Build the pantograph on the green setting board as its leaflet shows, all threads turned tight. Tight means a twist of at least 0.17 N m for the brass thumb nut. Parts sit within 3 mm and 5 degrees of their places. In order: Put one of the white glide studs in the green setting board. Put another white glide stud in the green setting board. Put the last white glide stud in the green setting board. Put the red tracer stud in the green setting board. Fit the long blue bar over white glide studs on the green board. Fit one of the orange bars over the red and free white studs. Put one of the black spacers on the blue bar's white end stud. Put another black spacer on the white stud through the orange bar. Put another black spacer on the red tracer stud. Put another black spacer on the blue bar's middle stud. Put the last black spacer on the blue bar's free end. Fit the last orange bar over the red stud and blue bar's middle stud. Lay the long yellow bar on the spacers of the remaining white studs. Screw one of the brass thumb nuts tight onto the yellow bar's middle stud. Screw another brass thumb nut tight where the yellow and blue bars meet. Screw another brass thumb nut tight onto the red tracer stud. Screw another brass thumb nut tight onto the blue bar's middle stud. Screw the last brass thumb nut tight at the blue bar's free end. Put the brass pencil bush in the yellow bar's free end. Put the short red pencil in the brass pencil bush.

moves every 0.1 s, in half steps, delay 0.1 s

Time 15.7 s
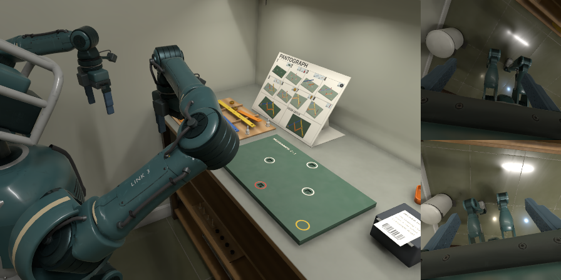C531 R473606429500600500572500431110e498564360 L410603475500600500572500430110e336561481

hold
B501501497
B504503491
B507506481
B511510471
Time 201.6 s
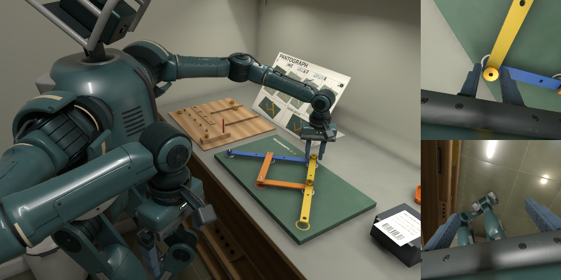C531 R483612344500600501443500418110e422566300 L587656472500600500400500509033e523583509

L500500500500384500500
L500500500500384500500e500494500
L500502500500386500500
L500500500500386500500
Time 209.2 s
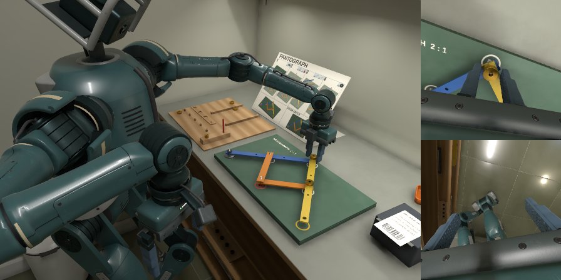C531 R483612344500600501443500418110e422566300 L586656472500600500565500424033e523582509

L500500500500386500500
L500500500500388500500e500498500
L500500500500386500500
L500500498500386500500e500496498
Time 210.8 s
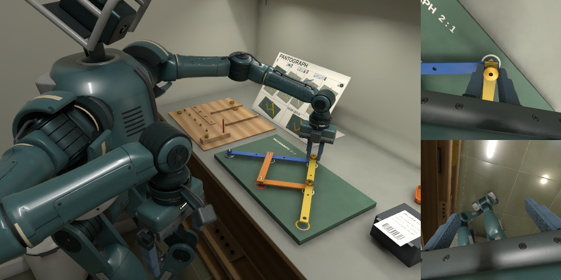C531 R483612344500600501443500418110e422566300 L586656472500600500582500443024e524582509

L500500500500612500500e502500498
L500500500500612500500
L500500500500612500500
L500500500500612500500
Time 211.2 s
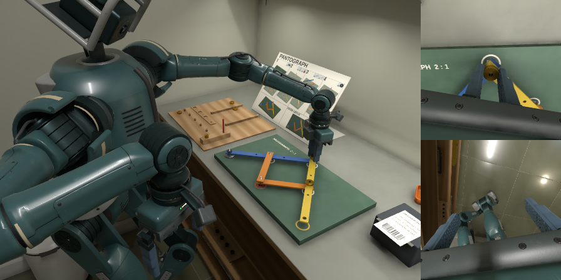C531 R483612344500600501443500418110e422566300 L586656472500600500511500401024e523582509

L500500500500610500500e500500500
L500500500500612500500
L500500500500612500500
L500500500500612500500e500498500
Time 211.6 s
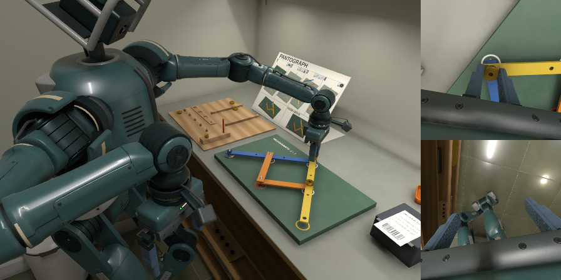C531 R483612344500600501443500418110e422566300 L586656472500600500433500426024e523583509

L500500500500610500500
L500500500500614500500
L500500500500614500500e498498502
L500500500500612500500
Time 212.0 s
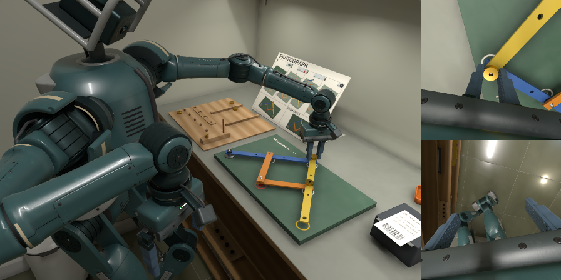C531 R483612344500600501443500418110e422566300 L586656472500600500400500501024e523583509

L500500500500612500500
L500500500500614500500
L500500500500596500500e498496502
L500500500500552500500
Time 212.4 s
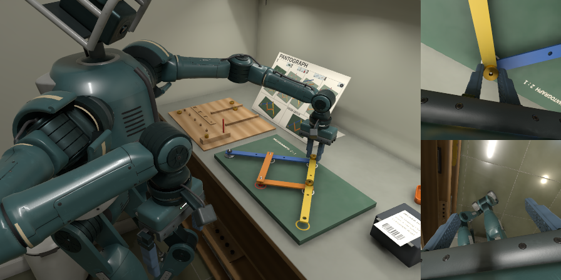C531 R483612344500600501443500418110e422566300 L587656472499600500433499575024e523584509

L500500500500516500500
hold
hold
L500500500500502500511
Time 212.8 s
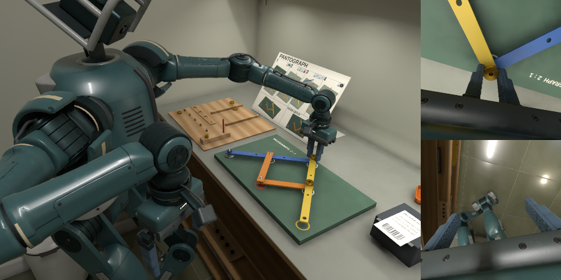C531 R483612344500600501443500418110e422566300 L587656472500600500444500583023e523583509

hold
hold
hold
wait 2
L500476500
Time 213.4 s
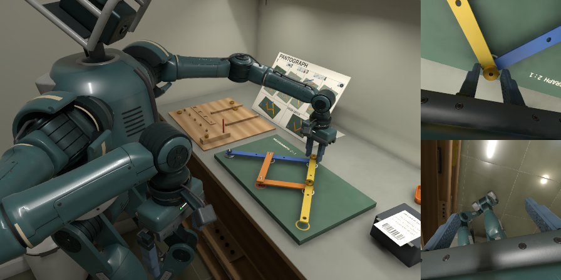C531 R483612344500600501443500418110e422566300 L587656472500600500445500583034e523583509

L495452507500496500500
L482454540500480500500
L466470578500464500500
L456482600500452500500
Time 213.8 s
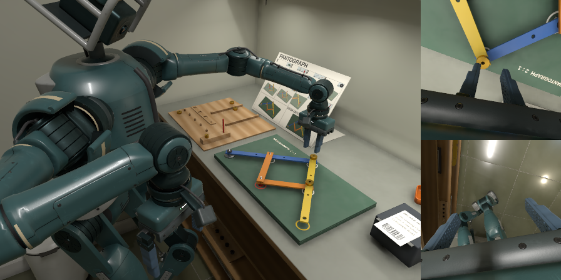C531 R483612344500600501443500418110e422566300 L584648478500600501436500577034e522579515

L451488608500446500500e450480598
L451490610500444502500
L450494612500442502500
L450496614500440502500
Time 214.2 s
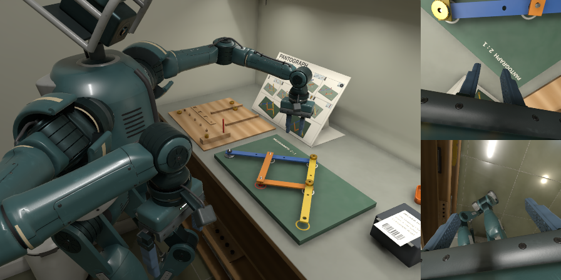C531 R483612344500600501443500418110e422567300 L573645502500600501411500545034e511576536

L450498612500442500500
L450498612500442500500
L451498610500442502500
L453498610500440502500
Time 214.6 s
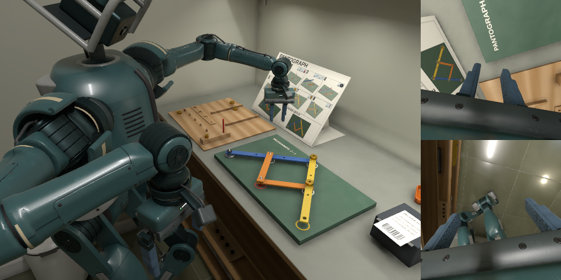C531 R483612344500600501443500418110e422567300 L562644527500600500400500502034e494576552

L452500612500440502500e433494538
L453502610500442502500
L452502612502440500500
L451504610502440500500
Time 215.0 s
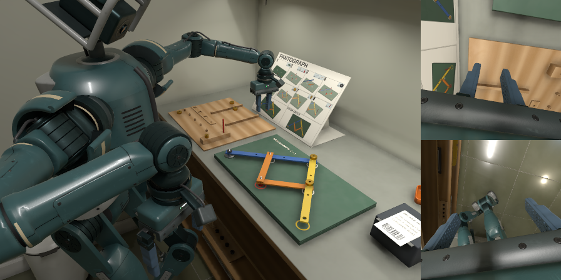C531 R483612344500600501443500418110e422566300 L551644552499600500410500457034e480575560

L453504610500440500500
L453508610500442500500
L452512612500442500500
L452514612502442500500
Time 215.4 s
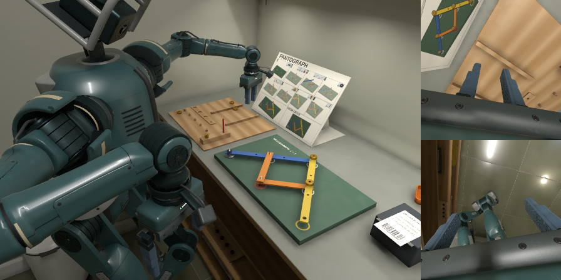C531 R483612344500600501443500418110e422566300 L541645576500600500438500422034e468575564

L450516612502442502500
L453522610500444500500
L455530608500446500500
L462536591500456500500
